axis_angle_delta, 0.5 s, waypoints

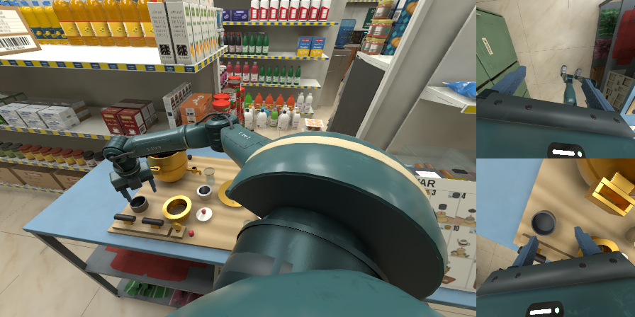R 571 -303 894, 10 -6 -99, -50 -87 0, 72. L 452 369 1133, 0 0 -100, 0 -100 0, 110. Base. Head -63 38. Camera 69 -77 1388, 36 -70 -62, -89 -46 0

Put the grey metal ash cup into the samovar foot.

right position: 2.9 1.3 -2.3; rotation: -0.08 -0.37 0.92 2.3
left position: 0.0 0.0 -0.1; rotation: -0.76 0.61 0.23 0.1
base: 0.0 0.0 0.0
head: 0.1 0.0
